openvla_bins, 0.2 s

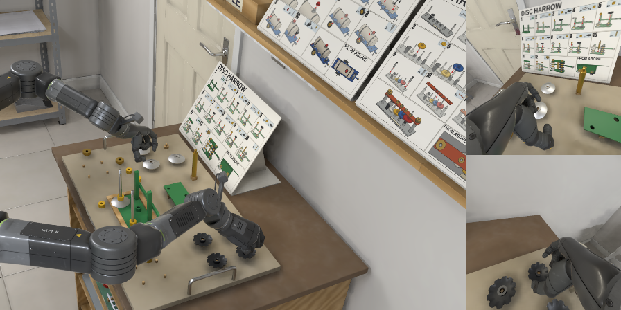R 38 236 1575, 5 52 85, 95 23 -20, 36, tips 15 12 124, 15 82 126, 7 44 74, -10 40 66, -21 39 59. L -264 4 1834, 30 87 40, -38 49 -78, 34, tips 15 -13 110, 15 -80 111, 6 -44 74, -10 -40 66, -21 -39 59. Base. Camera 1157, 9 -82 -56

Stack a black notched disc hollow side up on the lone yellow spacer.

128 128 128 128 128 128 95 128 128 128 128 128 128 128 128 128 128 128 128 128 128 128 150 118 153 128 128 128 90 128 128 128 128 128 128 128 128 128 128 128 128 128 128 128 128 128 128
